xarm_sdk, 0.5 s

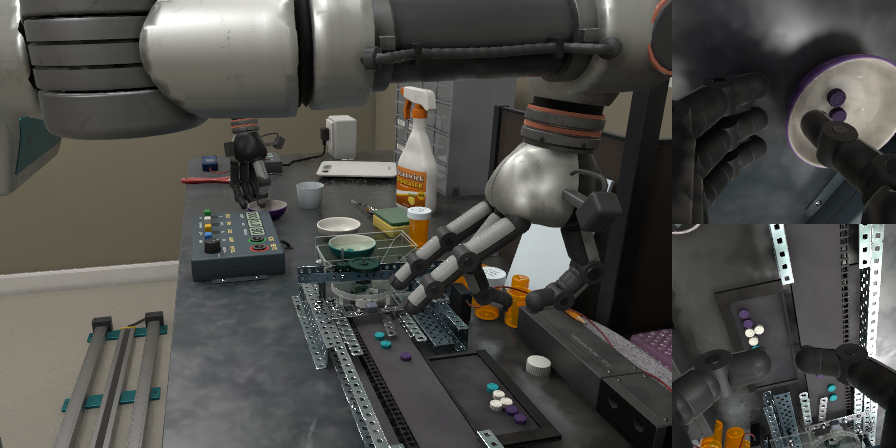R 619 -524 150, -13 1 -99, -99 9 13, 13, tips 0 -17 129, 23 102 129, 0 14 130, -23 102 129. L 459 279 33, 9 -18 -98, 41 -89 20, 20, tips 0 20 145, 23 -18 147, 0 -18 147, -23 -18 147. Camera 366 -923 381, 21 92 -32, 98 -22 0
right.set_servo_cartesian([619.3, -523.9, 150.0, 172.6, 0.0, -95.4])
right.set_gripper_position(88)
right.move_thumb(0.0, -16.5, 128.7)
right.move_index(23.0, 102.3, 128.9)
right.move_middle(0.0, 14.3, 130.3)
right.move_ring(-23.0, 102.3, 128.9)
left.set_servo_cartesian([458.8, 279.2, 33.1, 168.2, -0.2, 25.0])
left.set_gripper_position(134)
left.move_thumb(0.0, 19.8, 145.0)
left.move_index(23.0, -18.1, 146.8)
left.move_middle(0.0, -17.8, 146.8)
left.move_ring(-23.0, -17.8, 146.8)

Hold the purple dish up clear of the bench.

right.move_thumb(0.0, -17.1, 128.2)
right.move_index(23.0, 103.1, 128.7)
right.move_middle(0.0, 14.5, 130.5)
right.move_ring(-23.0, 103.1, 128.6)
left.set_servo_cartesian([459.9, 277.2, 28.9, 167.8, 0.1, 25.0])
left.set_gripper_position(28)
left.move_thumb(0.0, 11.9, 145.0)
left.move_index(23.0, -8.4, 146.9)
left.move_middle(0.0, -8.1, 146.9)
left.move_ring(-23.0, -8.1, 146.9)
